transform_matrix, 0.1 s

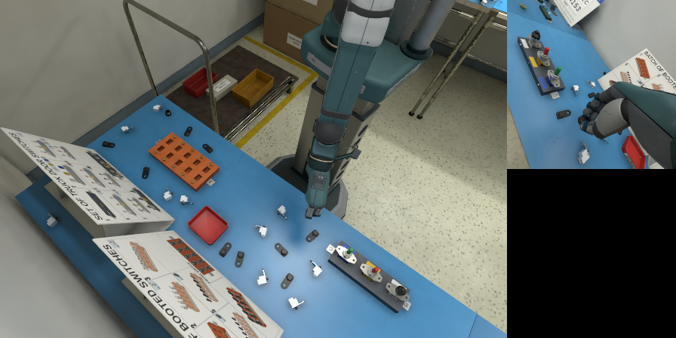R 441 256 117, 0 -1 -100, 85 53 -1, 10, tips 15 34 124, 24 60 125, 6 59 125. Base. Camera 812 384 870, -38 -37 -85, -72 69 2
matrix: -0.532 0.847 -0.004 0.441 0.847 0.532 -0.005 0.256 -0.002 -0.006 -1.000 0.117; gripper: 0.010; thumb: 0.015 0.034 0.124; index: 0.024 0.060 0.125; middle: 0.006 0.059 0.125
base: 0.000 0.000 0.000

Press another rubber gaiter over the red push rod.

matrix: -0.621 0.784 -0.005 0.439 0.784 0.621 0.003 0.323 0.005 -0.002 -1.000 0.123; gripper: 0.000; thumb: 0.015 0.038 0.124; index: 0.023 0.058 0.124; middle: 0.006 0.057 0.124
